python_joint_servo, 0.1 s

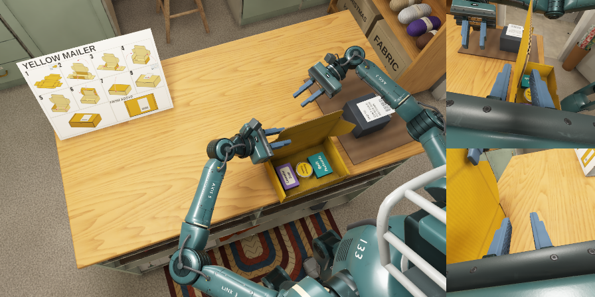R joints 52 38 -39 63 -58 84 -81, 556 -185 162, 0 94 -35, 100 1 1, 30. L joints 65 32 -65 90 -53 58 -66, 462 -33 221, -19 -92 -35, -97 22 -4, 30. Torso joints 443. Base. Camera 209 344 1139, 32 -21 -92, -55 -84 0
right.servo_j([0.914, 0.668, -0.685, 1.093, -1.015, 1.468, -1.419])
right.gripper.move(0.030)
left.servo_j([1.141, 0.558, -1.142, 1.563, -0.922, 1.017, -1.152])
left.gripper.move(0.030)
torso.move(0.443)
base.move(0.000, 0.000, 0.000)

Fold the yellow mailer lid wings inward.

right.servo_j([0.934, 0.664, -0.685, 1.045, -1.015, 1.496, -1.439])
left.servo_j([1.167, 0.523, -1.187, 1.570, -0.929, 0.960, -1.128])
